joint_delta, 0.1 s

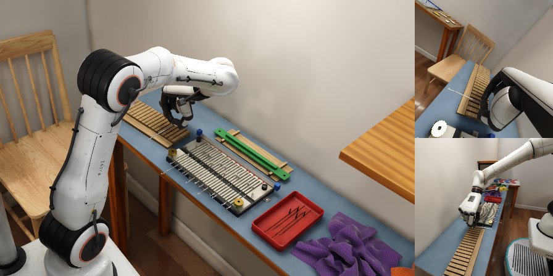R joints -13 15 103 28 74 -121, 529 273 60, -2 10 -99, -1 100 10, 0, tips 24 57 154, 27 74 157, 9 63 89, -14 60 80, -31 59 72. Torso joints 339. Base. Camera -182 -648 936, 53 57 -62, 77 -63 8

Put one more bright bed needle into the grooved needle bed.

R558490509462553460500t501505498i501495497m500500500r500500500l501500500 B500500500
